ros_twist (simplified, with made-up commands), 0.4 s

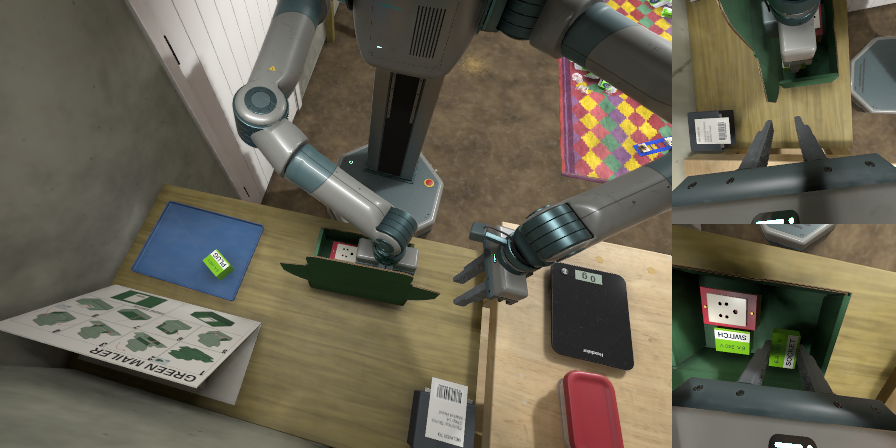R 646 104 48, 9 1 -100, -11 99 0, 46. L 649 271 172, 17 -22 -96, -98 -16 -14, 40. Base. Camera 897 99 896, -39 -16 -91, -32 95 -3

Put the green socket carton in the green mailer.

right_twist: {linear: {x: -0.001, y: 0.000, z: -0.033}, angular: {x: -0.01, y: 0.01, z: 0.00}}
right_gripper: {position: 0.061}
left_twist: {linear: {x: 0.000, y: 0.000, z: 0.000}, angular: {x: 0.00, y: 0.00, z: 0.00}}
left_gripper: {position: 0.040}
cmd_vel: {linear: {x: 0.000, y: 0.000}, angular: {z: 0.000}}
